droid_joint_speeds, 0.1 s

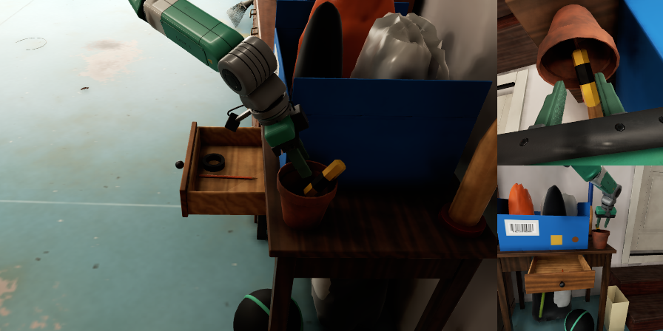R joints 71 -38 62 97 57 -58 -50, -352 -152 251, -3 -50 -87, 100 -4 -1, 40. Torso joints 381. Base. Camera -975 -29 729, 79 -2 -61, -1 -100 2

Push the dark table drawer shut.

[0.62, -0.30, -0.35, 0.09, 0.45, 0.19, -0.54, 0.64, -0.002, 0.000, 0.000, 0.00]
